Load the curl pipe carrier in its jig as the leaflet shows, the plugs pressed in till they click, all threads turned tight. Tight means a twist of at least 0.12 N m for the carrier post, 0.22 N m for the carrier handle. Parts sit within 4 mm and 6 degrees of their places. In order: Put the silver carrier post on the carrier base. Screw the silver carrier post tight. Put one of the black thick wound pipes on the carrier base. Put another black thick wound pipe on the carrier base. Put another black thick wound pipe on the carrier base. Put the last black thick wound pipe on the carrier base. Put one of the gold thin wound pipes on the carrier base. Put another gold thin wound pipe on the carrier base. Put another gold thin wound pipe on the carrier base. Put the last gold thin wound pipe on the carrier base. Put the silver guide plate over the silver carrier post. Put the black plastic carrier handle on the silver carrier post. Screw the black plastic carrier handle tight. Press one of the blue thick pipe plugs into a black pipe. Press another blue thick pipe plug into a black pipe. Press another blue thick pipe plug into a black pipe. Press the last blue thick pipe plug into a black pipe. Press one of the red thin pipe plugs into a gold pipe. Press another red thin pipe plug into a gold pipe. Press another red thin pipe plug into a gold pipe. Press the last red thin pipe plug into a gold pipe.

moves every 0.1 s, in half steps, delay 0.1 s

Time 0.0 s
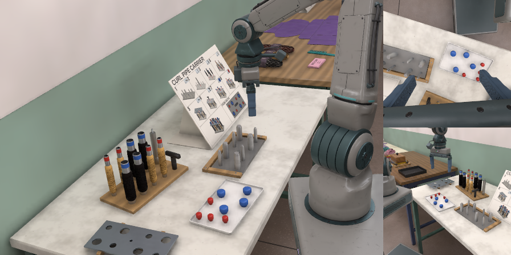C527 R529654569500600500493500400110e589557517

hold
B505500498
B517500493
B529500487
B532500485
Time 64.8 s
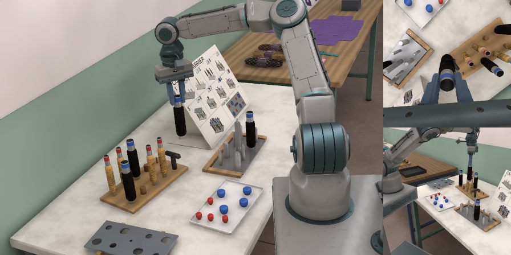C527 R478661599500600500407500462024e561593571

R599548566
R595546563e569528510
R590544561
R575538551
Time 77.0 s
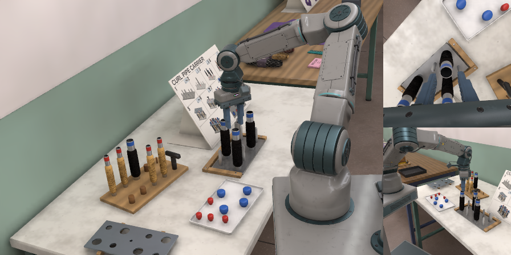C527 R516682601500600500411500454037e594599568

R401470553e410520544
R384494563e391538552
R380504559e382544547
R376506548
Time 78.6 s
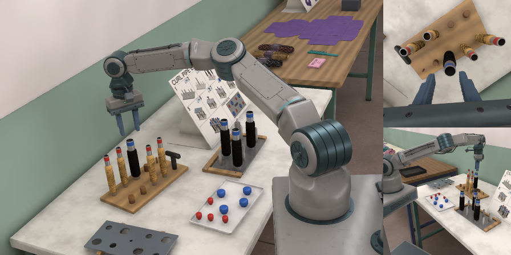C527 R430680594500600500411500454041e515617570

hold
hold
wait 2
R498516502
R496534504
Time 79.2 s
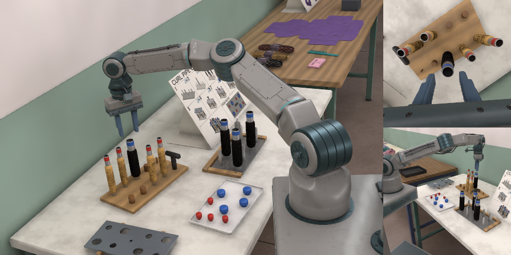C527 R430680594500600500411500454041e515617570

R496548504
R498552502
R500540500
R500526500
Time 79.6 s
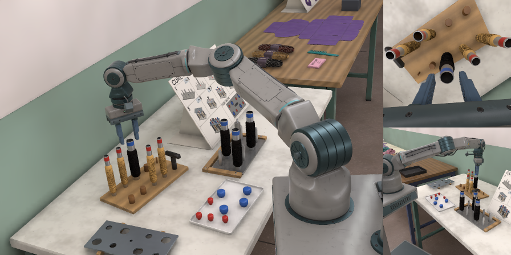C527 R430690595500600500411500454041e514622572

R502514500
hold
R500500500
R498500500500500500480
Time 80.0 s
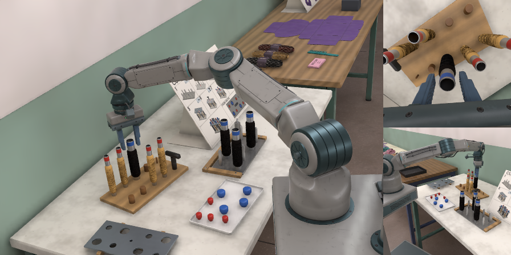C527 R430693595500600500411500454041e514623572

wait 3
R500500500500500500496
hold
hold
R500482498
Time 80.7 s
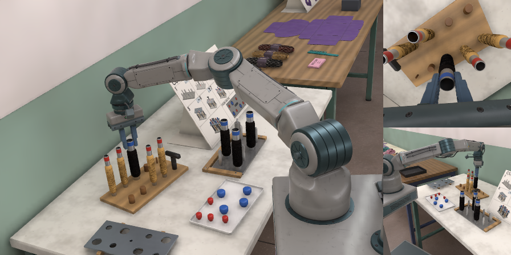C527 R429693595500600500411500454024e514623572

R502460500
R504426502
R511400505
R534394518
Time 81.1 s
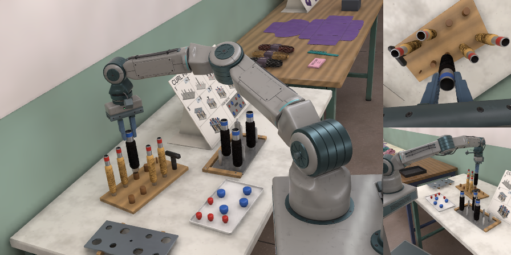C527 R430679595500600500411500454024e515616570

R564410536
R593452553
R609492563
R617512568
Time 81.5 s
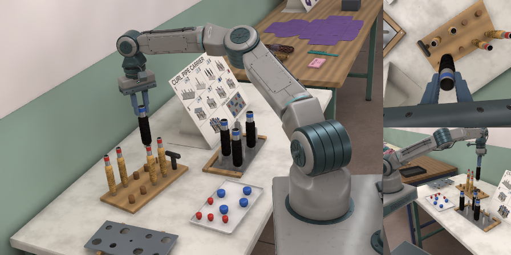C527 R448668606500600500411500454024e531608574

R617512568
R617512566e594502521
R615512568
R617512568500500500500
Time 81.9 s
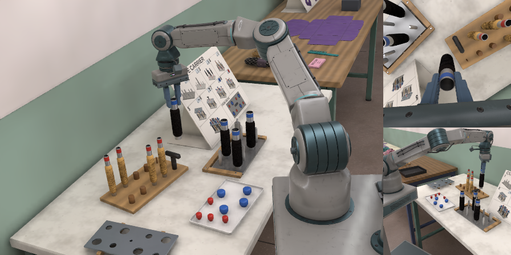C527 R474670621500600500411500454024e551608579

R617512568
R617512566
R615512566
R613512565
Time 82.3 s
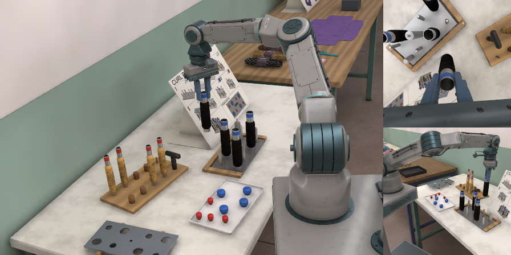C527 R496673633500600500411500454024e564609580

R609512563
R595510553
R574508543
R549508528
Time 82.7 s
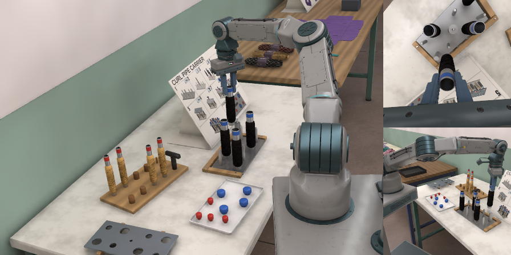C527 R519675647500600500411500454024e576613580

R528506517
R513502508
hold
hold
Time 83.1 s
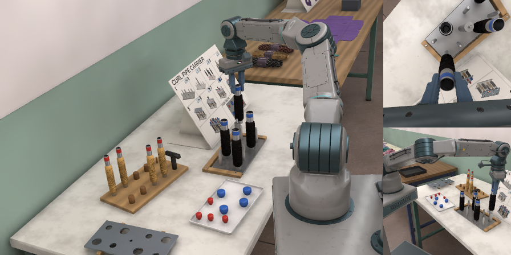C527 R523676650500600500411500454024e578614580

hold
R498514502
R496530504
R498548504
R500556500
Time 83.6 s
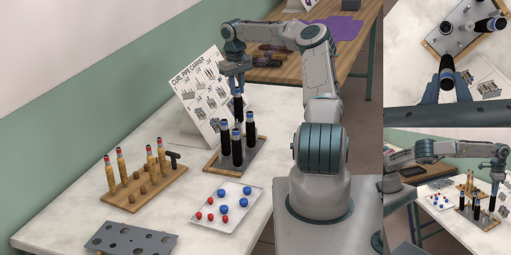C527 R522680650500600500411500454024e577617581

R500558500
R500552500
R500538500
R500524498
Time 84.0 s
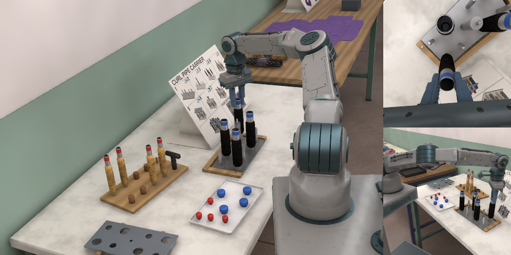C527 R522691650500600500411500454024e578621582

R500512500
R500504500
hold
hold
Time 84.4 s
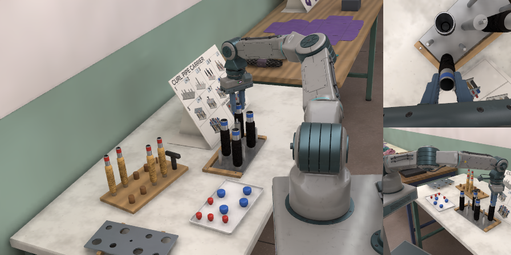C527 R522695650500600500411500454024e578623583

R500502500500500500512
hold
hold
hold
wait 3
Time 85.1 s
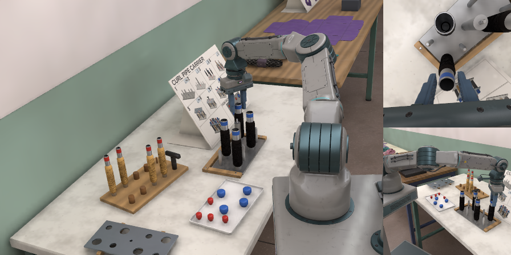C527 R522695650500600500411500454036e578623583

hold
R500490500
R500476500
R498450498
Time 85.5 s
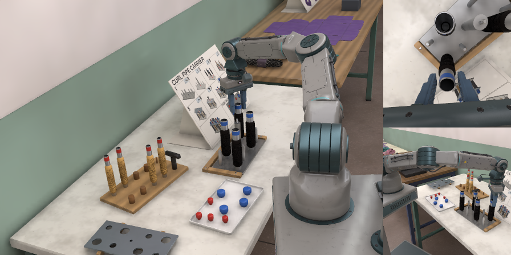C527 R522694650500600500411500454036e578622583

R496420496
R482406484500500500496
R456410465
R430440444
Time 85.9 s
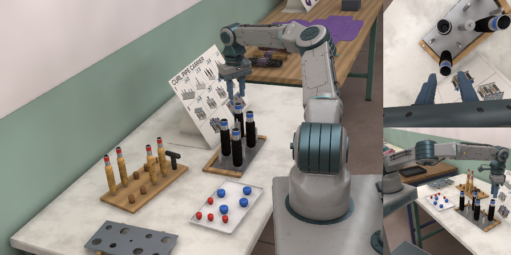C527 R520677648500600500411500454032e576612580

R412480429
R402508422e472488499
R401514420e466494502
R399514418
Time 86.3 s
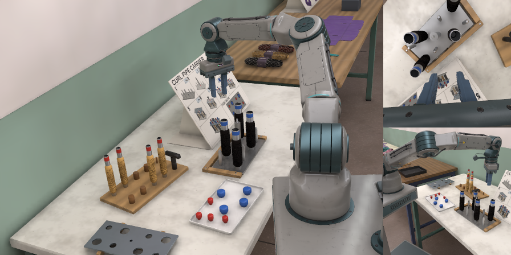C527 R501673632500600500411500454032e570608579

R399514418
R401514420
R401512420
R403512420
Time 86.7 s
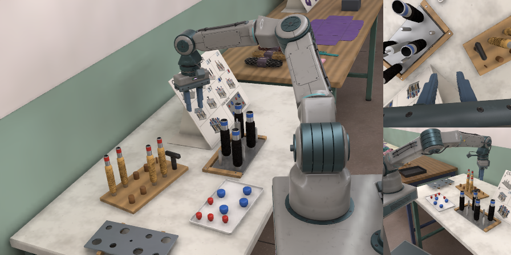C527 R482676617500600500411500454032e561606579

R404514422
R415512432
R432510444
R450508460
